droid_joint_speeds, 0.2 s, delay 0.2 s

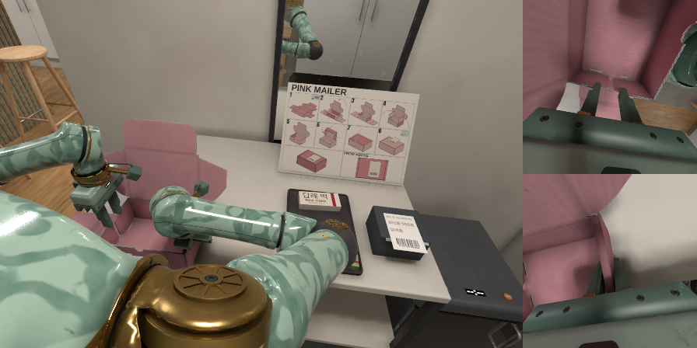R joints 69 34 -83 131 76 -120 130, 431 -95 34, 43 4 -90, 1 -100 -3, 15. L joints 73 30 -67 120 122 -138 45, 422 104 83, 2 0 -100, -100 -1 -2, 32. Torso joints 225. Base. Camera 13 -288 597, 78 7 -63, 13 -99 5

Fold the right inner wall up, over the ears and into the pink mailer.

[0.01, -0.01, -0.01, -0.01, 0.02, -0.03, 0.02, 0.95, 0.00, 0.00, 0.00, 0.00, 0.00, 0.00, 0.00, 0.68, 0.000, 0.000, 0.000, 0.00]
